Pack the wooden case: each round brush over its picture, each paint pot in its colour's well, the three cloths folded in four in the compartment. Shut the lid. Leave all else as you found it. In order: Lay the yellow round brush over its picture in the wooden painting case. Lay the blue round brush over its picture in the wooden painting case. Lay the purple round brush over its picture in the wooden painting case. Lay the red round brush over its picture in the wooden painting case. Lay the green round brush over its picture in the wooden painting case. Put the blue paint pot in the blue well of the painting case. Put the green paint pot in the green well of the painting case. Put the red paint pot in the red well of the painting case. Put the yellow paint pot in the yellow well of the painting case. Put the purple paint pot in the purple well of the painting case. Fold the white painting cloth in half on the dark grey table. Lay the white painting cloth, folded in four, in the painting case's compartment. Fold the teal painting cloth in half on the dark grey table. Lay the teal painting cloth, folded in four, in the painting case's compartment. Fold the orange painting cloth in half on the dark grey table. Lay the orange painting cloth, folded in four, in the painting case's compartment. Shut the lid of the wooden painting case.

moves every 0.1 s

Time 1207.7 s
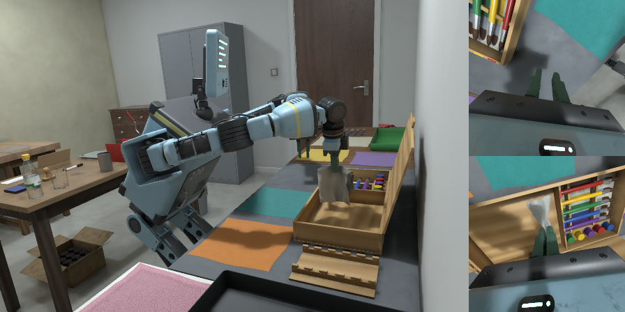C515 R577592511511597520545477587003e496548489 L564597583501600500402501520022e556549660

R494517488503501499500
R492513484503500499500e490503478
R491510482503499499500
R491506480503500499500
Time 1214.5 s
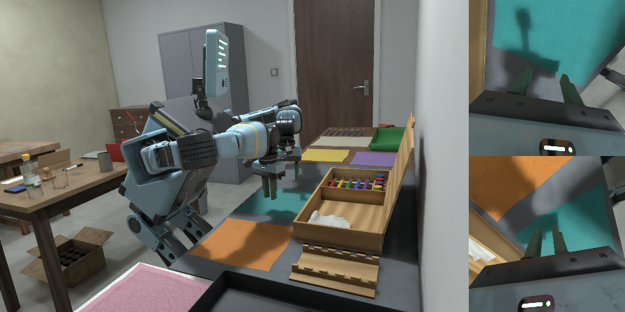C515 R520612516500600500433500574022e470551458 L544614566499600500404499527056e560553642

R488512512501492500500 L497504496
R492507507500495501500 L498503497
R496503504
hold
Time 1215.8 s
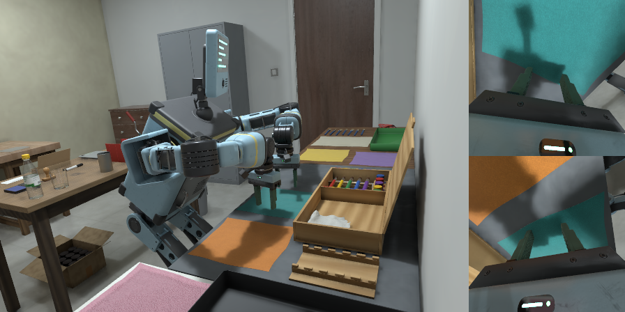C515 R517621519500600500428500569056e472556457 L542622565500600500404500527056e561557639

R500511500 L499511500
R500510500 L500510500499500500500
R500509500 L500508500
R500506500 L500506500
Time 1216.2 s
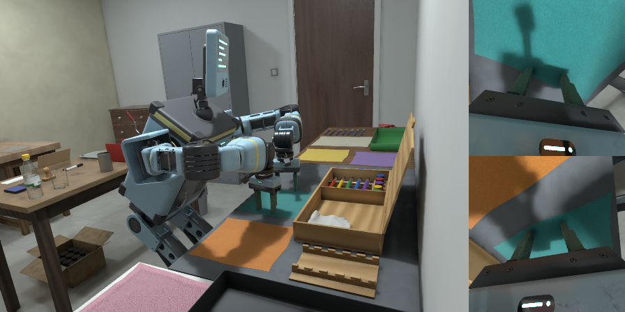C515 R517626519500600500428500569056e472558457 L542626565500600499404500527056e561559639

R500503500 L500504500
hold
L500500500
R500500500
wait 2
R500501500 L500501500
R500503500 L500503500
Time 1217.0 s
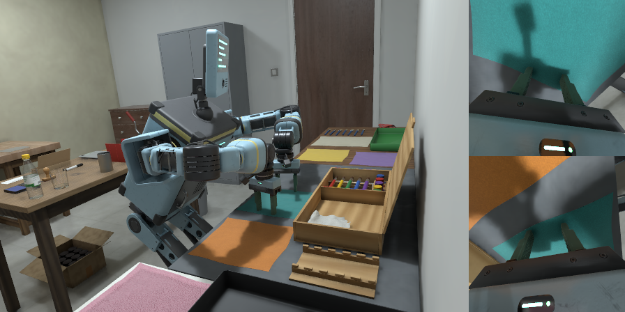C515 R517626519500600500428500569056e472559457 L542626565500600499404500527056e562560639

R500504500 L500504500
R500504500 L500504500
hold
hold
R500504500500500500497 L500504500500500500497
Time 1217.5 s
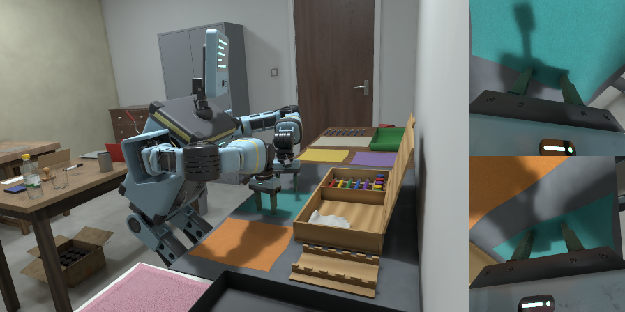C515 R517626519501600500428500569056e472559457 L542627565500600500404500527056e562560639

hold
R500503500500500500497 L501504500500500499497
L501503500
R500503500500500500497 L501503500500500499497
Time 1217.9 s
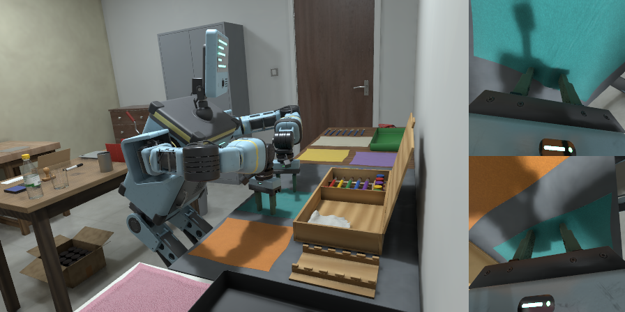C515 R517626519501600500428501569050e472559457 L542627565500600500404500527050e562560639

hold
R500504500500500500497 L501503500500500499497
hold
R500503499500500500497 L501504500500500500497
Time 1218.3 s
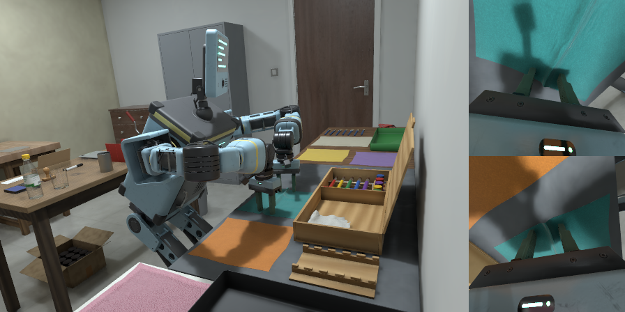C515 R517626519501600500428501569045e472559457 L542627565500600500404500527045e562560639

hold
R501503499500500501497 L501503500500500499497
hold
R500504500500500500497 L501504501500500500497
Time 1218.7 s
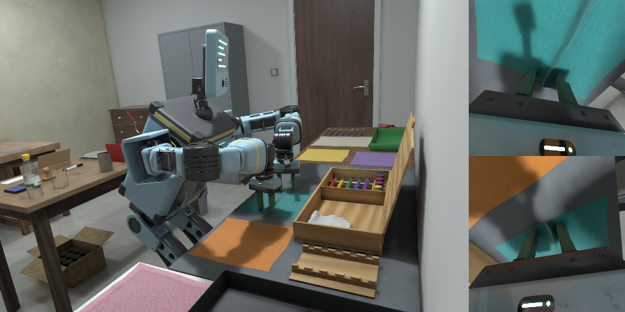C515 R517626519500600500428500569039e472559457 L542627565500600500404500527039e562560638

hold
R499503500500500500497 L501503501500500499497
hold
R500504499500500501497 L501504500500500500497
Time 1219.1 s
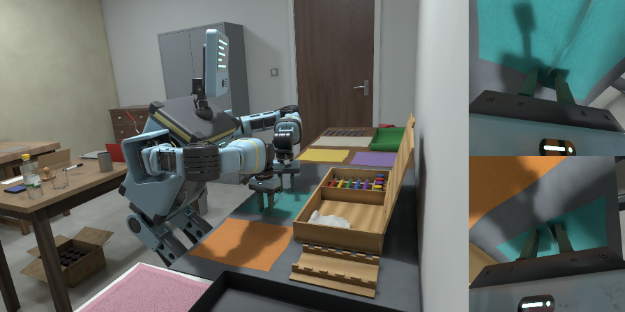C515 R517626519501600500428501569033e472559457 L542627565500600499404500527034e562560639

hold
R500503499500500500497 L501504501500500499497
L501503501
R500504499500500500497 L501503501501500500497
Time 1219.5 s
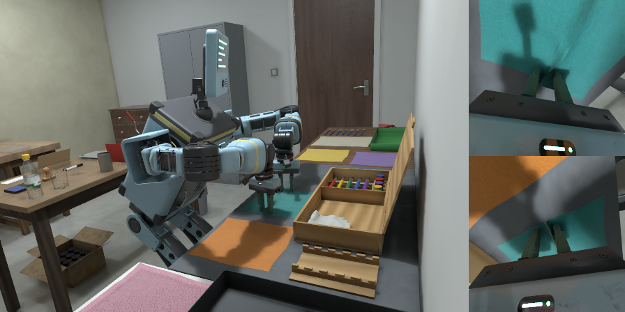C515 R517626519501600500428500570028e472559457 L542627564500600499404500527028e562560639

L501504501
R500503499500500501497 L501504501500501499497
hold
R500504499500500500497 L501504501500500500497
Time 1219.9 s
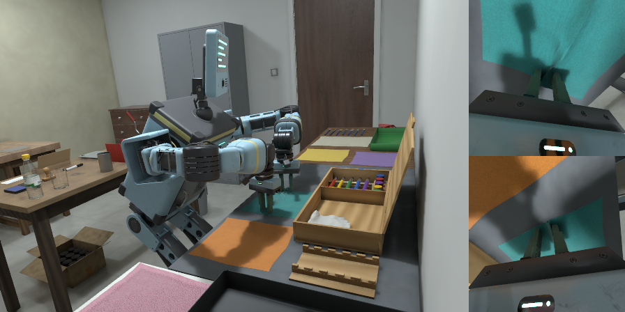C515 R518626519501600500428500570022e472559457 L542627564500600499404501528023e562560639

hold
R499504500500500501497 L501503501500500500497
hold
R500503499500499500497 L501504501501500499497
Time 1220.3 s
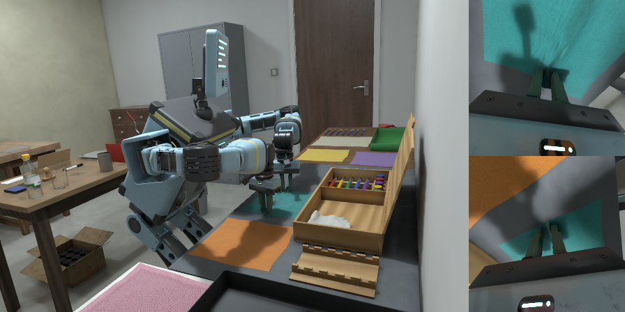C515 R517626519501600501428500570018e472559457 L542627564500600499404500527018e562560639

hold
R500504499500500500497 L501504501500500500497
hold
R499504500499500501497 L501503501500500500497
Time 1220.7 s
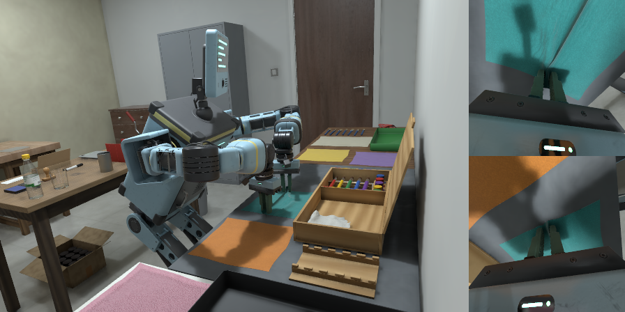C515 R518626519501600501428500569013e472559457 L542627565500600499404500527013e562560639

hold
R500504499500500501497 L501504501501500500497
hold
R500503499500500500497 L501504501501500500497
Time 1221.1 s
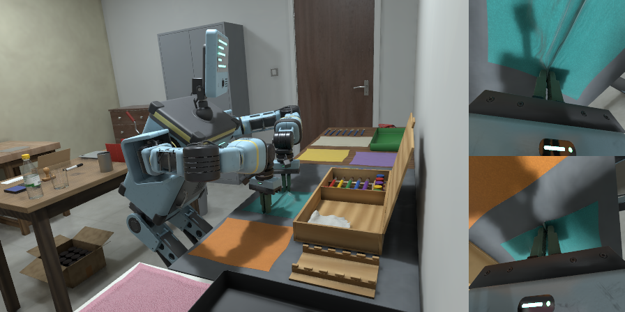C515 R518626519500600500428500569006e472559457 L542627564500600499404500527005e562560639

hold
R499504499
hold
L501503501
L501504501500500500507
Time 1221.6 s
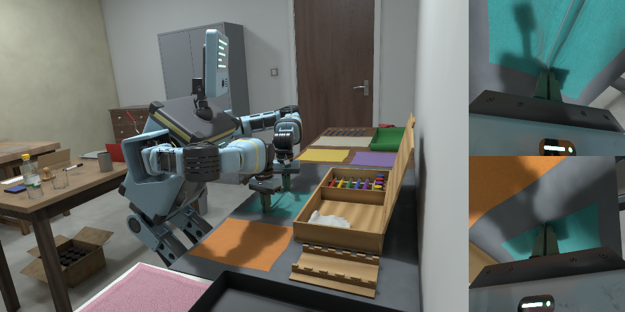C515 R517626519501600500428500569002e472559457 L542627564500600499404500527002e562560639

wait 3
L501503501
hold
L501504501
hold
R500503499
hold
hold
R499502499 L501503501
R499501499 L501501501
R499498499 L500498501
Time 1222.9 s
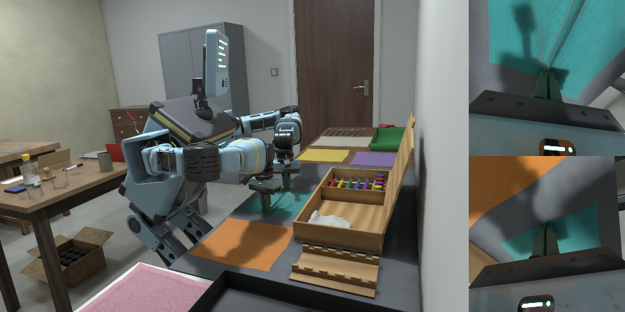C515 R517626519501600500428500569002e472559457 L542627564500600499404500527002e562561639

R499495499 L499495501501500499500
R499491500 L499491501
R498488501 L498488501
R498485501499500501500 L498485501
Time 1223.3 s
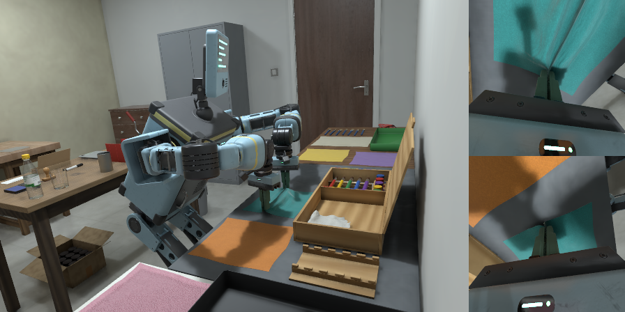C515 R517622520500600500428500569002e472557457 L541622565501600500404501527002e561559639

R498483501 L498483501
R497482502 L497482501501500500500
R496481502 L496481501
R495481502 L494482502
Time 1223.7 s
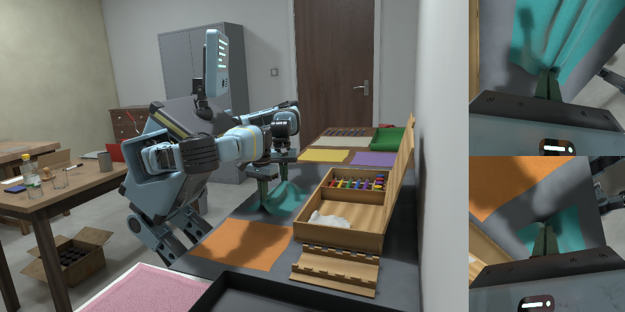C515 R515614521500600500428500569002e471553458 L540614565501600500404501527002e561555639

R494482503499500499500 L493482502500500499500
R493483504 L492482503499500498500
R491483504499500499500e496486501 L491483504e497487504
R491483504499500498500 L491483504500500499500
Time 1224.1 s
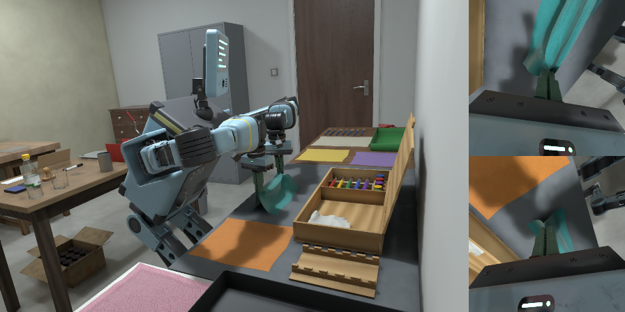C515 R512606522502600498428503569002e470548458 L536606567503600499404503527002e560550640

R491483504 L491483504500500498500
R490485504499500499500 L490485504499500498500
R488486505499500498500 L488486505
R487488507 L486487506499500499500
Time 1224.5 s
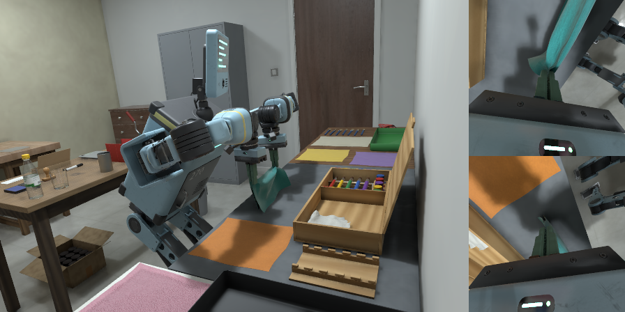C515 R507599525505600497428506569002e468544458 L531599569505600498404506527002e558545641

R485489507499500499500 L485489506499500498500
R485491506499500499500 L485491507
R487494506500500499500 L487494506500500499500
R496501502501500501500 L496502502501500501500
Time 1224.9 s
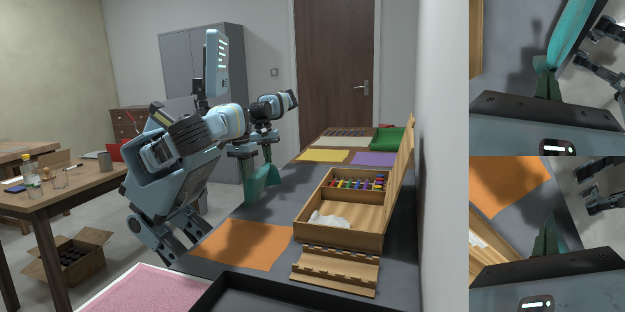C515 R502596527506600496428507569002e467540459 L526596572508600497404508527002e557542642

R506509497502500504500 L506509497502500504500
R513512494502500505500 L513512494502500505500e503509499
R515512493502500504500e503508499 L515512494502500504500e502507498
R514511494502500504500 L514511494502500504500
